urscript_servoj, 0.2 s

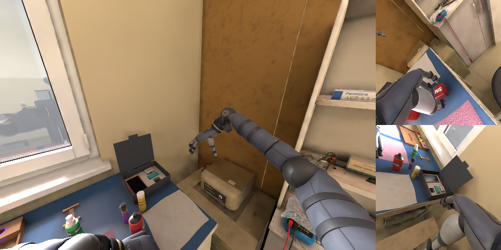R joints 91 33 -67 56 105 -85 -47, 655 -201 971, 0 0 -100, 31 95 0, 96, tips 15 -12 123, 21 106 124, 4 106 125, -13 107 122, -28 104 102. L joints 81 50 -93 139 57 -57 29, 357 61 803, 7 4 -100, -41 91 1, 13, tips 15 -33 125, 21 -93 126, 5 -29 78, -10 -38 58, -21 -38 54. Torso joints 552. Base. Camera 142 -19 1306, 93 -19 -33, -20 -98 0
servoj([1.5846, 0.5814, -1.1629, 0.9810, 1.8328, -1.4870, -0.8253]) # right
rq_move(0) # right
set_thumb([0.015, -0.012, 0.123]) # right
set_index([0.021, 0.106, 0.124]) # right
set_middle([0.004, 0.106, 0.125]) # right
set_ring([-0.013, 0.107, 0.122]) # right
set_little([-0.028, 0.104, 0.102]) # right
servoj([1.4055, 0.8661, -1.6188, 2.4322, 1.0035, -0.9996, 0.5053]) # left
rq_move(220) # left
set_thumb([0.015, -0.033, 0.125]) # left
set_index([0.021, -0.093, 0.126]) # left
set_middle([0.005, -0.029, 0.078]) # left
set_ring([-0.010, -0.038, 0.058]) # left
set_little([-0.021, -0.038, 0.054]) # left
set_torso([0.552])
set_base([0.000, 0.000, 0.0000])

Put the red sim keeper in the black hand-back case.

rq_move(253) # left
set_thumb([0.015, -0.042, 0.124]) # left
set_index([0.021, -0.082, 0.126]) # left
set_middle([0.005, -0.031, 0.075]) # left
set_ring([-0.010, -0.038, 0.059]) # left
set_base([0.000, 0.000, -0.0003])
